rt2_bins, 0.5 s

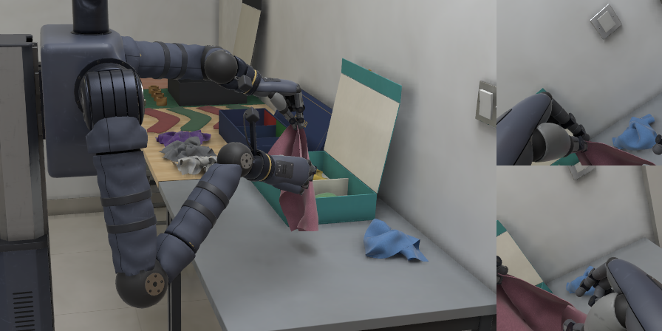R 486 -38 1020, 38 80 -45, 90 -43 0, 21, tips 15 22 124, 15 71 125, 6 43 74, -10 40 66, -21 39 60. L 505 32 1113, 42 1 -91, -91 0 -42, 0, tips 11 -44 125, 19 -51 126, 6 -45 62, -10 -43 56, -22 -42 51. Base. Camera -37 -1567 1556, 25 92 -31, 97 -25 2

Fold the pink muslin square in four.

0 135 138 122 127 128 128 200 128 128 128 128 128 128 128 128 128 128 128 128 128 128 128 128 128 128 128 128 128 255 128 128 128 128 128 128 128 128 128 128 128 128 128 128 128 128 128 128
